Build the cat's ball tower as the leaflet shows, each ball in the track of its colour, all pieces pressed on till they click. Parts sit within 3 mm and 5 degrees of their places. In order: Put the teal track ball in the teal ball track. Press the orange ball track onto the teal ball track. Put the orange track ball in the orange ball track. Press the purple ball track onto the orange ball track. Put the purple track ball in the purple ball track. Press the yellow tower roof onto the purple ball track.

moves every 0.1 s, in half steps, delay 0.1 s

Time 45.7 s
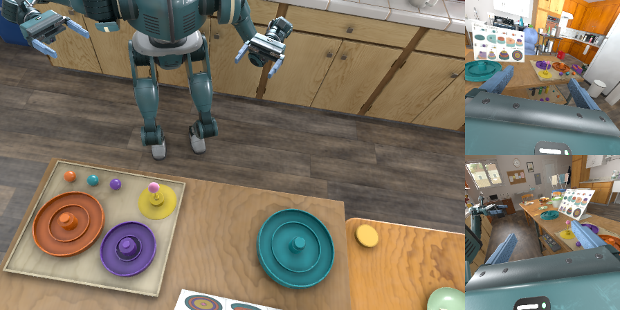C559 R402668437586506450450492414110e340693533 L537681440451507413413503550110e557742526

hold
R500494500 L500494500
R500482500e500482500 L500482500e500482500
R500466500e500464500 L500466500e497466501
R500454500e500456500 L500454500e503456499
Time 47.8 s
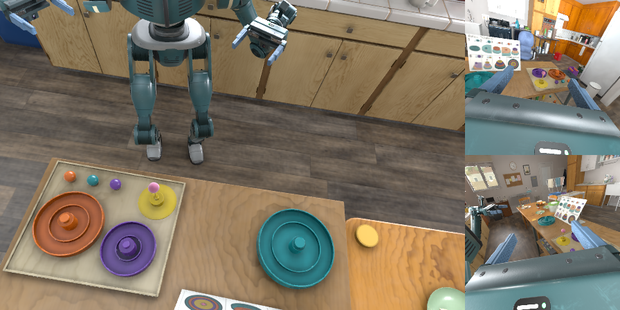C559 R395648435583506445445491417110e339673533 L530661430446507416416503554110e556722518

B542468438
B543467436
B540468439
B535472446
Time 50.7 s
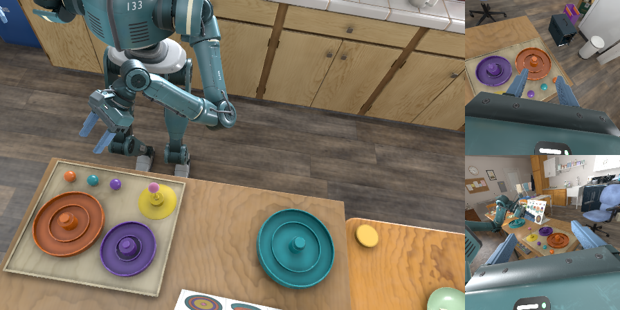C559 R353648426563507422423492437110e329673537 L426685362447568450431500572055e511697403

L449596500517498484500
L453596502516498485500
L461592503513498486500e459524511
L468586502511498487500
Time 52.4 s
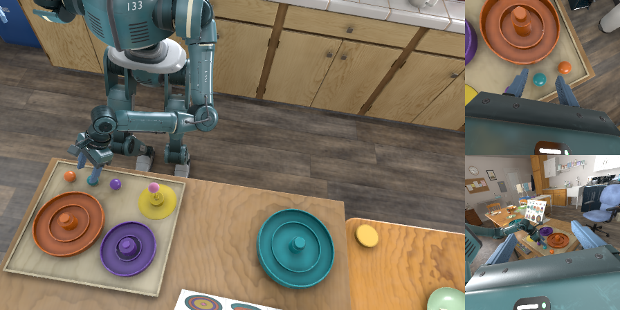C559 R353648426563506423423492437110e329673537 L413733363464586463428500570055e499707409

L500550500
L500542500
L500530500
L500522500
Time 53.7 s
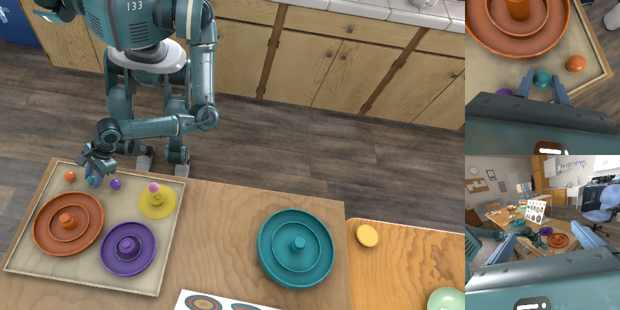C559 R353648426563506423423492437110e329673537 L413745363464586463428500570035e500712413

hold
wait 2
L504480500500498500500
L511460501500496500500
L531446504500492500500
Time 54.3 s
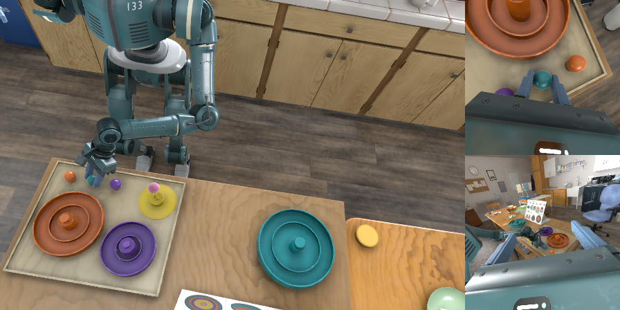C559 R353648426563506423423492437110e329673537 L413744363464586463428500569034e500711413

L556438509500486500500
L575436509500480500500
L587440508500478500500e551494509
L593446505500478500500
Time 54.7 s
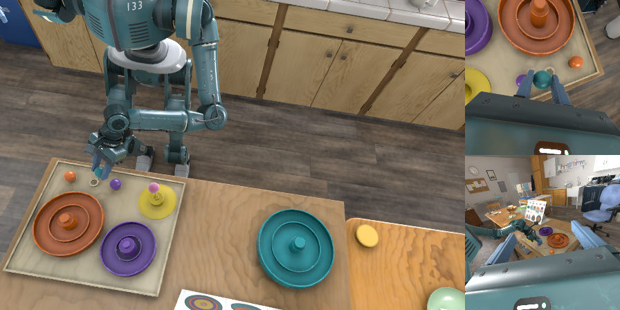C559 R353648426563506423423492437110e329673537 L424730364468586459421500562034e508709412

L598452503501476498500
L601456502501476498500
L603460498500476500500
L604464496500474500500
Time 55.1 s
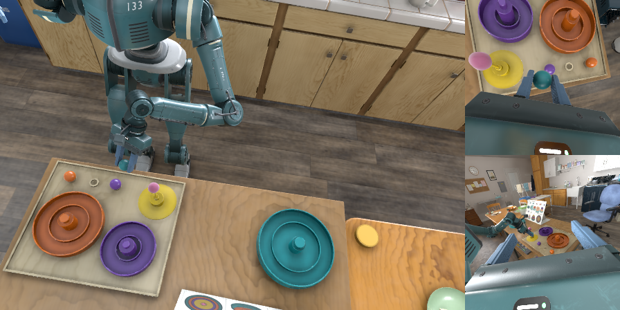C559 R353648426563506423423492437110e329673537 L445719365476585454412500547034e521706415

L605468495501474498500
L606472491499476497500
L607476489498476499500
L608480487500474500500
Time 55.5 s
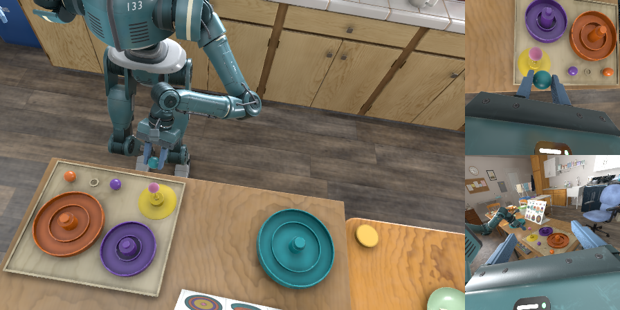C559 R353648426563506423423492437110e329673537 L469711364485585450404500529034e536701420

L607484485500474500500
L607490480501476498500
L608492478501476498500e547474545
L609496477498474499500
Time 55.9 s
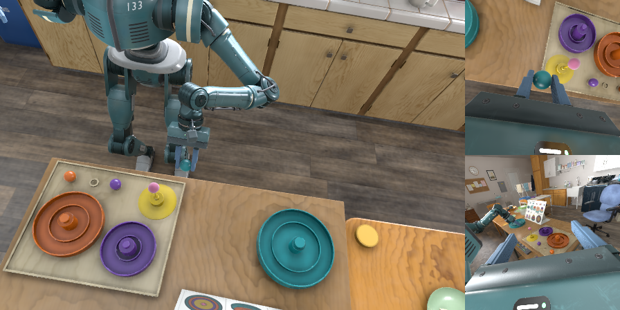C559 R353648426563506423423492437110e329673537 L493707360495585448401500510034e549694430

L607500476498474499500
L607506471500474500500
L605510470500474500500
L604514468498474499500
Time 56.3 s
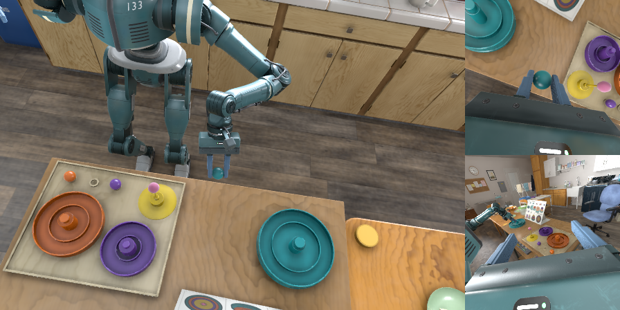C559 R353648426563506423423492437110e329673537 L517707355505585447400500491034e557688439

L602518467498476499500
L601524464500476500500
L599528461498474499500
L595534459499476497500
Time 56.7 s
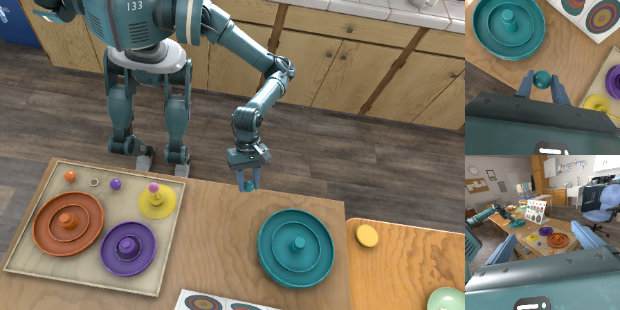C559 R353648426563506423423492437110e329673537 L540711347515585449404500472034e560685442

L591540459498476499500
L582544459498478499500
L569548462500480500500
L547544471500486500500
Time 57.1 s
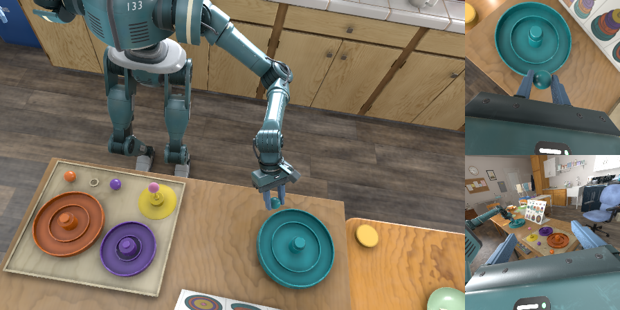C559 R353648426563506423423492437110e329673537 L560720338524584452411500455034e557687438

L526536483499492497500
L511520492498496499500
L502506496500498500500
hold
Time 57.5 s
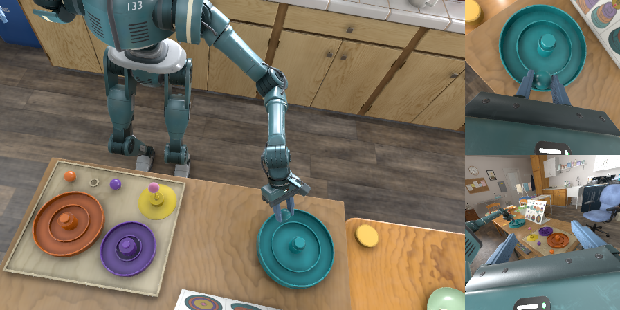C559 R353648426563506423423492437110e329673537 L568727334528584454415500448034e554690434

hold
L497510507
L494524513
L496538509
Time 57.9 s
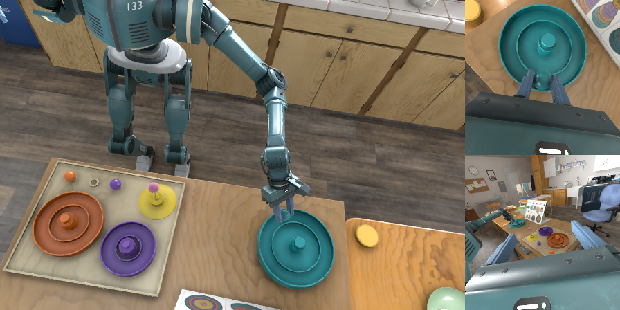C559 R353648426563506423423492437110e329673537 L567728335528584454415500448034e554690435

L498544504
L500544500
L500540500
L500530500
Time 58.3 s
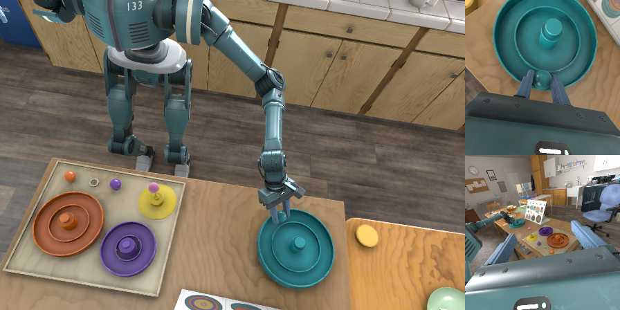C559 R353648426563506423423492437110e329673537 L567737336528584454415500448034e553693436

L500520500
L498510499
hold
hold
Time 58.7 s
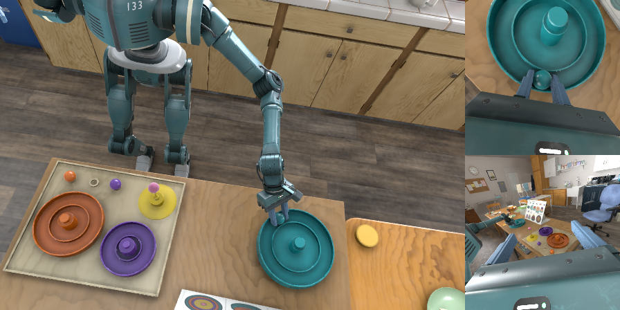C559 R353648426563506423423492437110e329673537 L567742336528584454415500448034e552695436

hold
L500502500500500500514
hold
hold
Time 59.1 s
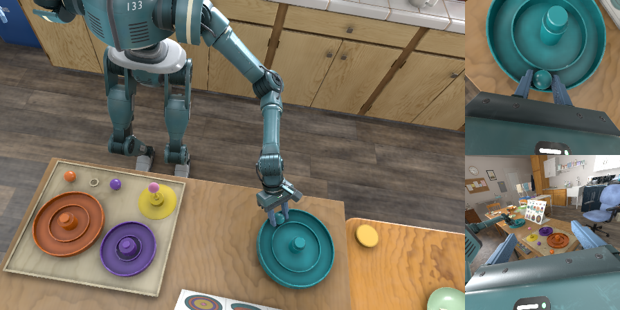C559 R353648426563506423423492437110e329673537 L567742336529584454415500448043e552695437

L500500500
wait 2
L500480500
L497460501e506492501
L478444500500506500500e506490501
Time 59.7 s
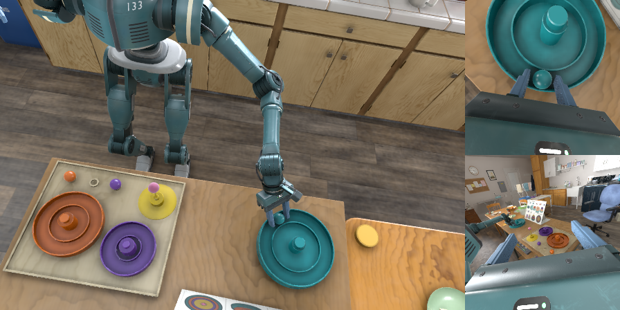C559 R353648426563507423423492437110e329673537 L567741336528584454415500448048e553694437

L452440499500512500500
L426446498499516502500
L408458498499520502500
L397468497500524500500
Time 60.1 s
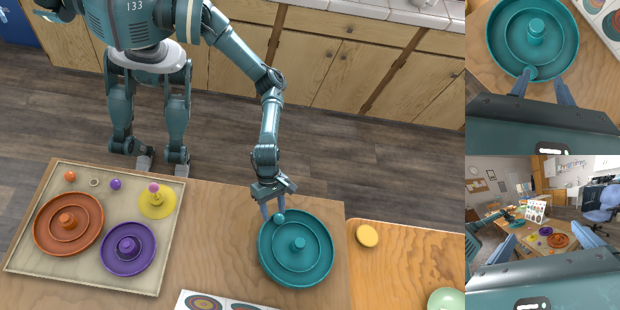C559 R353648426563506423423492437110e329673537 L557729336524584452411500455048e554692436

L395472496500524500500
L395474496500522500500
L393476496498522499500
L393482496499524502500
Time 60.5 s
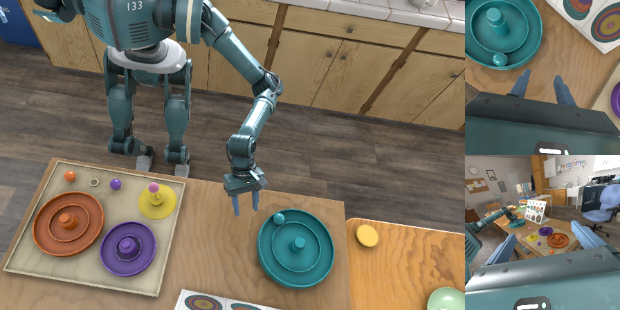C559 R353648426563506423423492437110e329673537 L534722335516584448404500471048e551694432

L393486496499524502500
L392486495500522500500
L392488495500522500500
L392490495499524502500e451518463
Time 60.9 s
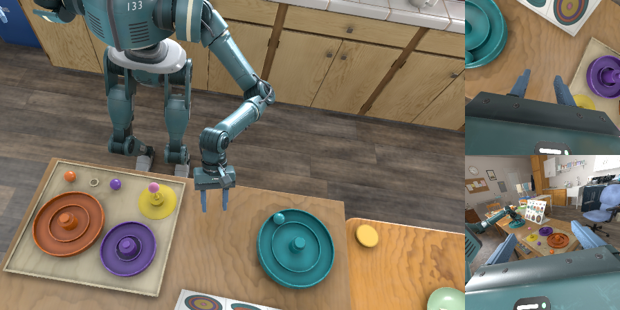C559 R353648426563507423423492437110e329673537 L510718334506584445401500488048e543697425

L392494495499524502500
L392496495500524500500
L393496493500524500500
L393498493499522502500
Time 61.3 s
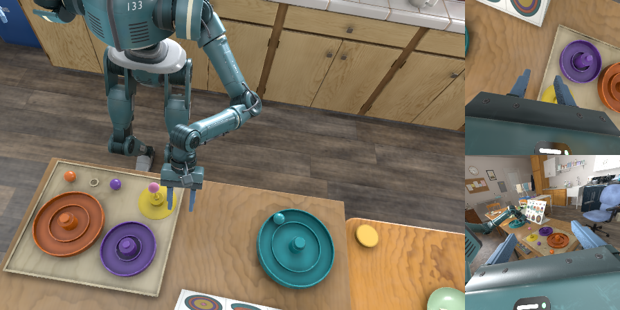C559 R353648426563507422423492437110e329673537 L485717333496584445400500507048e532700416

L392502495499522502500
L392504495498524499500
L393504493498524499500
L393508493499522502500
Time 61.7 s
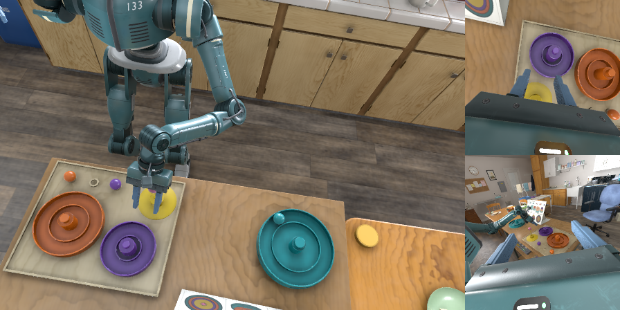C559 R353648426563507422423492437110e329673537 L461717331487583446403500524048e519700409

L392510495499522502500e430502480
L392512495499524502500
L393516493499524502500
L394520494500522500500
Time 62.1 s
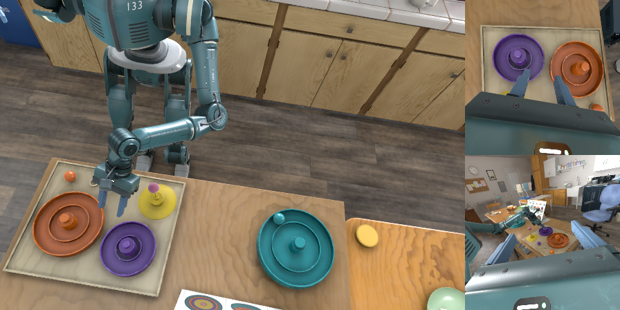C559 R353648426563507422423492437110e329673537 L437719330477583449409500541048e504700403

L396522495498522499500
L401526493497522501500
L412528494499520502500
L436528494499514502500
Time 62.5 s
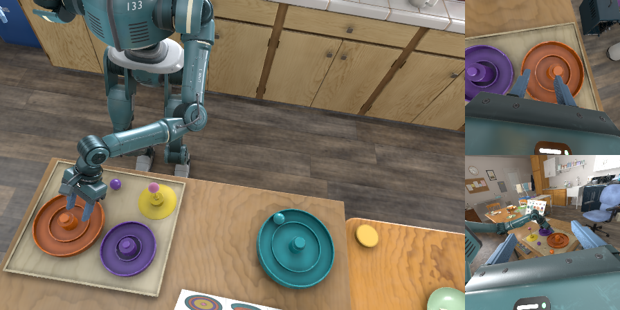C559 R353648426563506422423492437110e329673537 L414724328469583453417500556048e488697400

L460526496500510500500
L481514498
L496504500
L502500501499500502500
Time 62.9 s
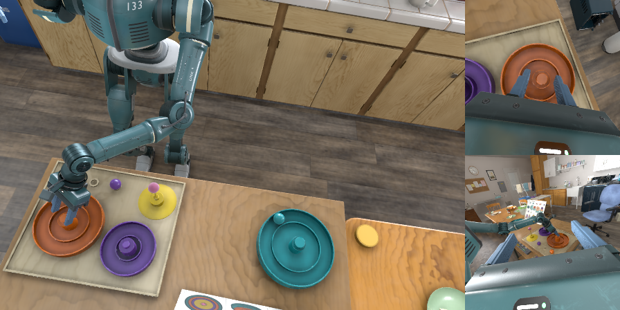C559 R353648426563507422423492437110e329673537 L404729327465583456422500563048e479694400

hold
hold
L498518499500500500512
L497534496
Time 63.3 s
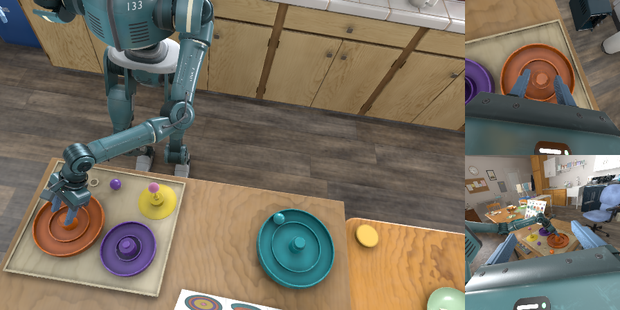C559 R353648426563506423423492437110e329673537 L404729328464583456422500563048e480695400

L496542498
L498542499
L500536500
L500524500
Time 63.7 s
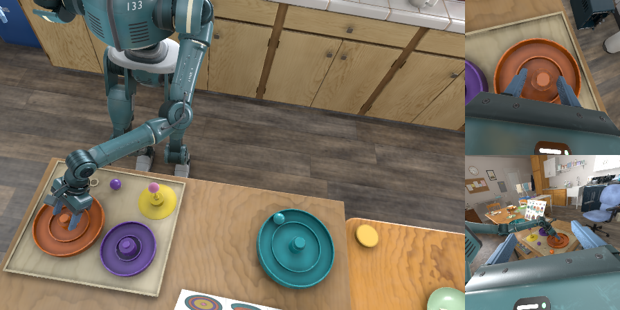C559 R353648426563506423423492437110e329673537 L404738327465583456422500563060e479697402

L500512500
hold
hold
L500500500500500500460
L500500500500500500460
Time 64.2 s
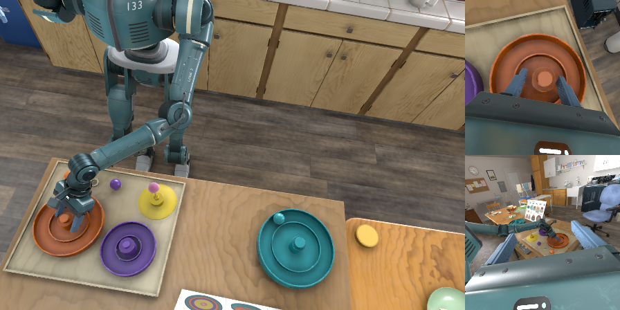C559 R353648426563506423423492437110e329673537 L404741327465583456422500563060e478698402

L500500500500500500460
L500500500500500500460
L502500501500500500460
L502500501500500500490
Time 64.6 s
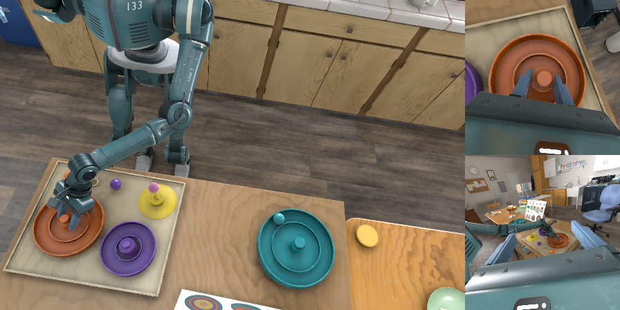C559 R353648426563506423423492437110e329673537 L404741327465582456422500563043e478698402

L500500500500500500490
L500500500500500500490e494504504
Le494506504
hold
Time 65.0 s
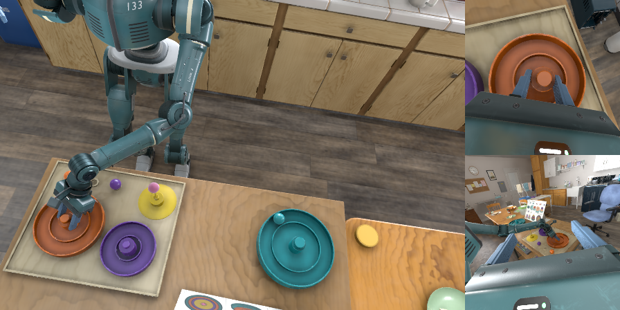C559 R353648426563506423423492437110e329673537 L404741327464583456422500563043e478698403

hold
hold
hold
L501482498
L506460496500498500500
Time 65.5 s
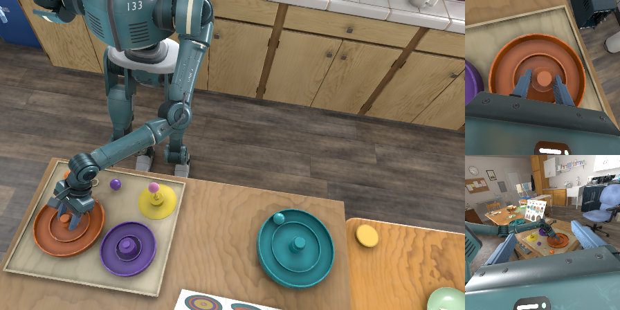C559 R353648426563506423423492437110e329673537 L404741327465583456422500563042e478699403

L522440486500492500500
L543434479500488500500
L564434468500486500500
L576440466500484500500
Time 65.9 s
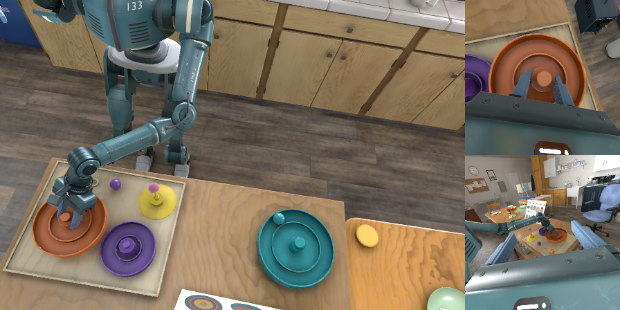C559 R353648426563506423423492437110e329673537 L411728324467583454418500558042e482695400

L586444464500482500500
L590452465500482500500
L592456466500480500500
L594462470500480500500
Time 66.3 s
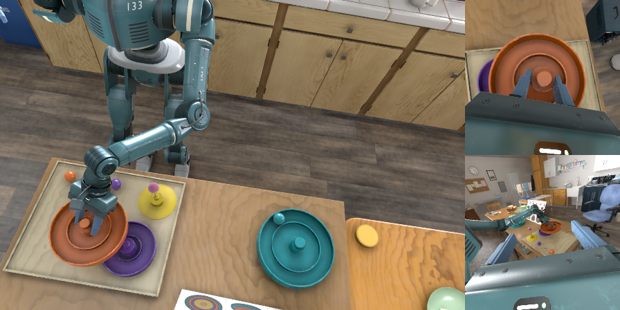C559 R353648426563506423423492437110e329673537 L430716316474583450411500546042e492691397

L598466471500480500500e543490498
L600468472500480500500e542492500
L601472475501480498500
L602476478501480498500
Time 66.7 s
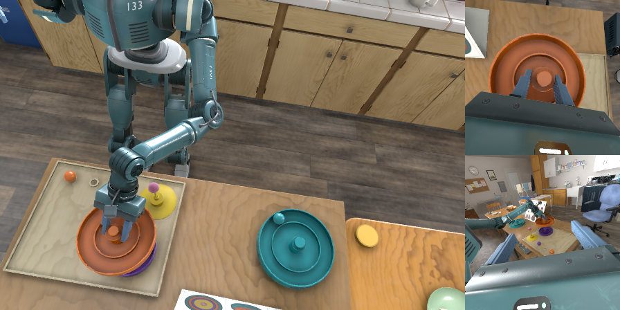C559 R353648426563506423423492437110e329673537 L452709310482583447405499531042e502689396

L603480480498482499500
L603482483498482499500
L606486486500480500500
L608488487500478500500
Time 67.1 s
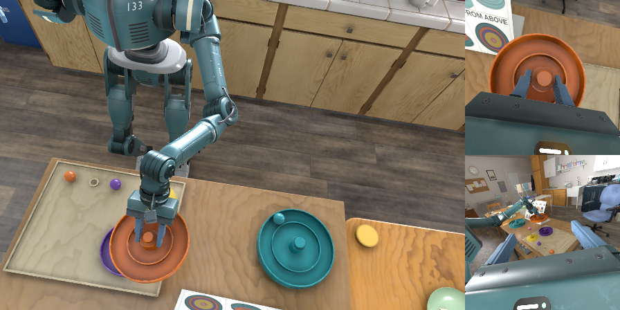C559 R353648426563506423423492437110e329673537 L475704305490583445401500517042e512686397

L607494489500478500500
L605496493500480500500e536496513
L606498495501480498500e533496514
L607502498501480498500e535494515
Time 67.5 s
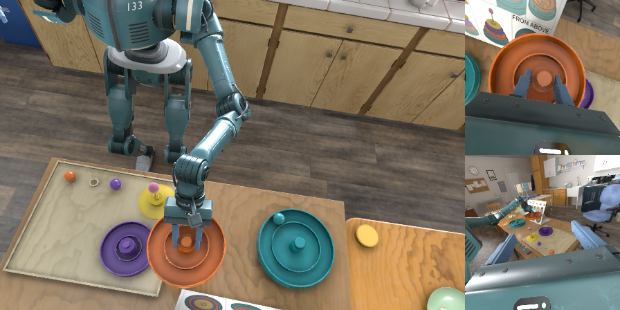C559 R353648426563506423423492437110e329673537 L498703304499583444400500501042e522685400

L608504501498480499500e538496518
L607506503498480499500
L607508504500480500500
L605512508500480500500
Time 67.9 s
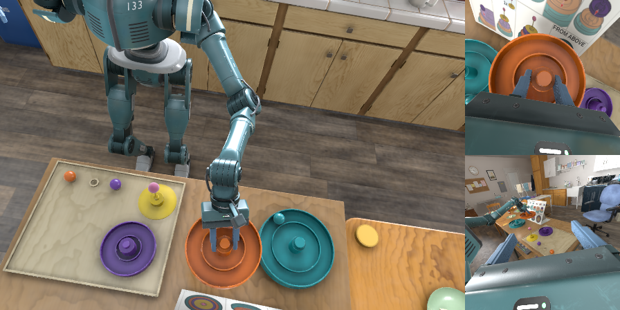C559 R353648426563506423423492437110e329673537 L522704304508583444401500486042e530684404

L605516512500480500500
L604520514500480500500
L601522515500480500500
L602526518501480498500
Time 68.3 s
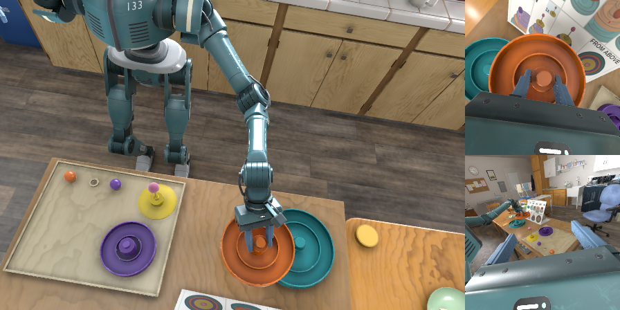C559 R353648426563506423423492437110e329673537 L546709306516583446404500471042e537682408

L601528521500480500500
L597532524500482500500
L590534525498482499500
L577536524499484497500
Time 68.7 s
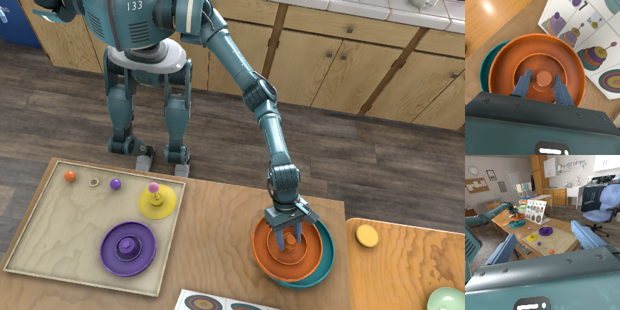C559 R353648426563506423423492437110e329673537 L568716311524583450410500457042e542681412

L558534519501488498500
L536528513500492500500
L516514508500496500500
hold
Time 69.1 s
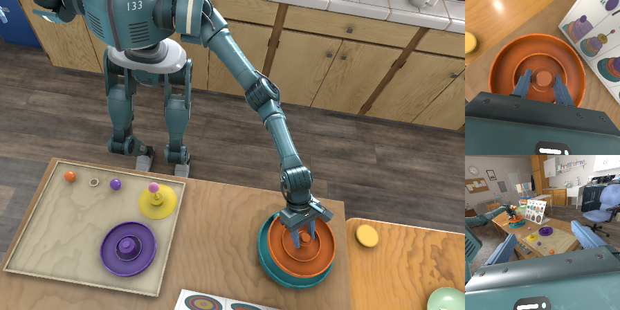C559 R353648426563507423423492437110e329673537 L579723315528583451414500450042e544682414

L500498500
hold
L500500500
L500504500
L500508500
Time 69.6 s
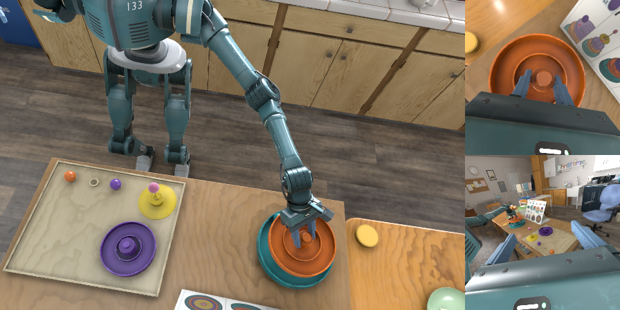C559 R353648426563507423423492437110e329673537 L579723315529583452414500450042e544682414

L499510502
L499510502
L500510500
L500510500
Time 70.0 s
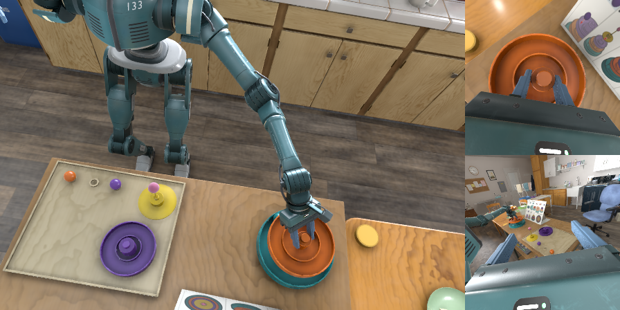C559 R353648426563507423423492437110e329673537 L579725315528583451414500450042e543683415

L500510500
L500510500
L500512500
L500516500
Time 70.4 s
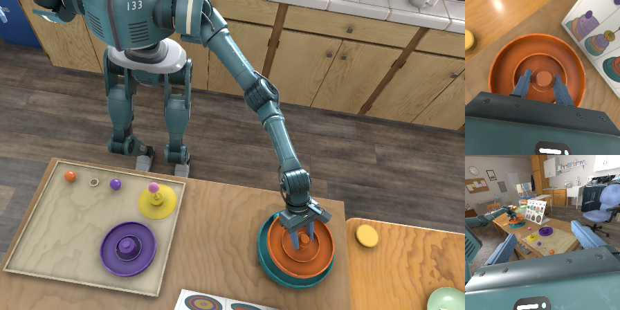C559 R353648426563506423423492437110e329673537 L579727315528582451414500450042e543683414

L500520500
L500524500
L500528500
L500532500
L500538500
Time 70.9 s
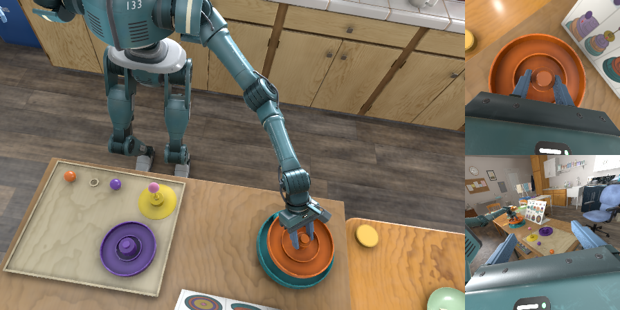C559 R353648427563506423423492437110e330673537 L579727315529582450414500449043e543684414

L500542500
L502506496502500501500
L501506498
hold
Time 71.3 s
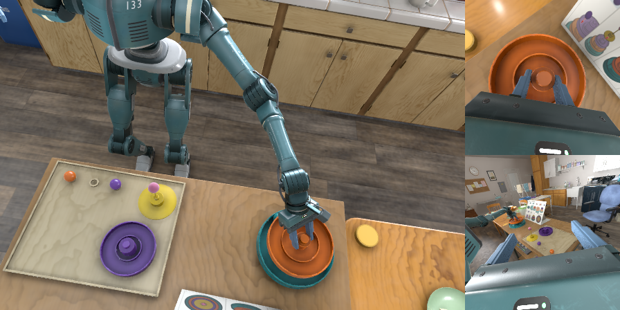C559 R353648427563506422423492437110e330673538 L579727315529582450414500449043e543684415

hold
hold
hold
L500500500504500502500
L500496500
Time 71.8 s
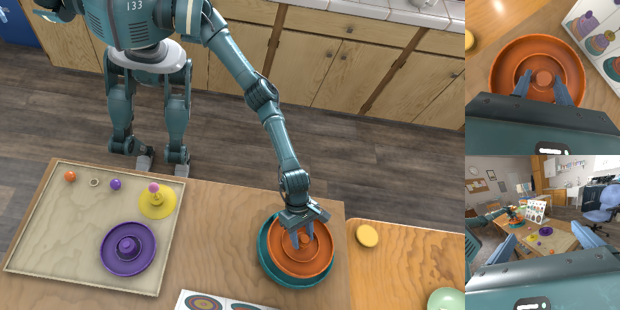C559 R353648426563506423423492437110e329673537 L579727315529582451414500450042e543684415

L500494500
hold
hold
L500498500500500500500
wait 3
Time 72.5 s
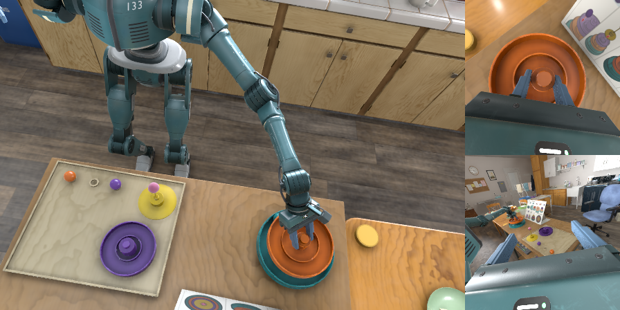C559 R353648426563506423423492437110e329673537 L579727315528583451413500450042e543683414

hold
hold
hold
hold
L500500500500500500513
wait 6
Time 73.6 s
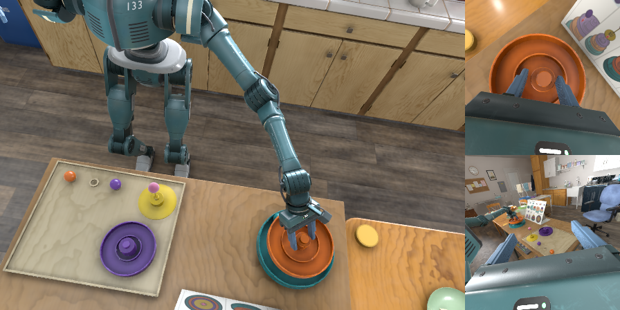C559 R353648426563506423423492437110e329673537 L579727315528583451413500450055e543683414

hold
L499478502
L496456503
L481438507500504500500
L461432512500510500500
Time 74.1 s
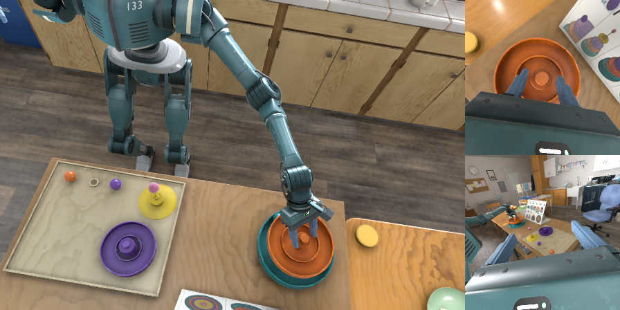C559 R353648426563506423423492437110e329673537 L578720316528583451413500450055e544682415

L435438520500516500500
L416450527502520501500
L406460530502520501500
L401468530502522501500
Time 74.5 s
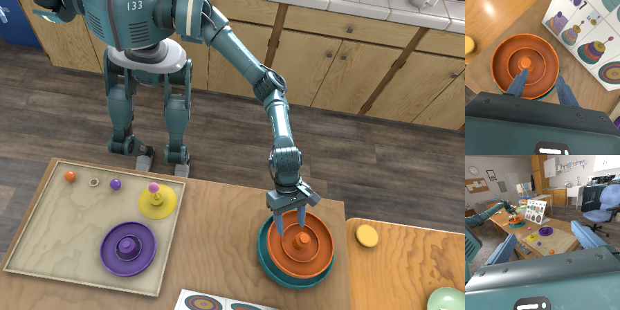C559 R353648426563506423423492437110e329673537 L563708320522583448408500461055e550681421

L399474530502522501500
L398478529502522501500
L395484530502522501500
L395488530502522501500e492514498
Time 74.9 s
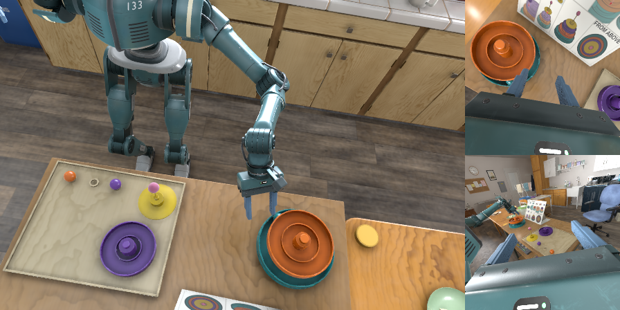C559 R353648426563506423423492437110e329673537 L541702327513583446403501477055e552682424

L395492530502522501500e487518494
L395496530502522501500
L395498530502522501500
L393498529500522500500
